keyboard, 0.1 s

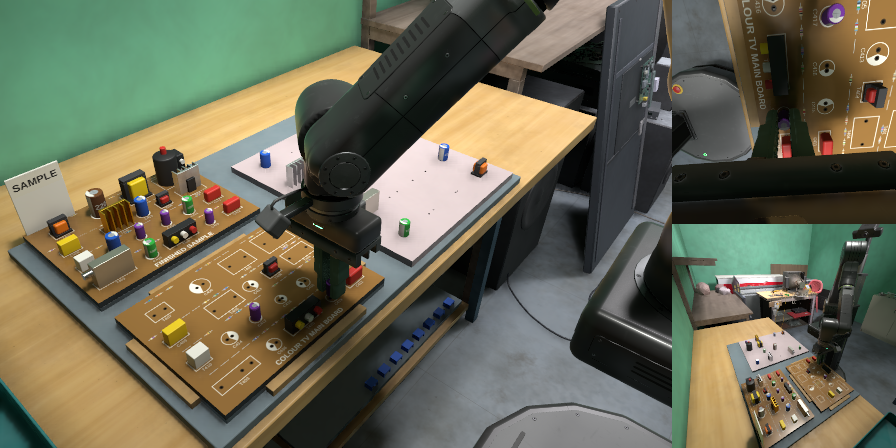R 0 476 502, 0 100 0, -76 0 65, 11. Camera 1291, 1 60 80, 100 -1 0

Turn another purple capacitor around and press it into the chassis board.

> f2 x11
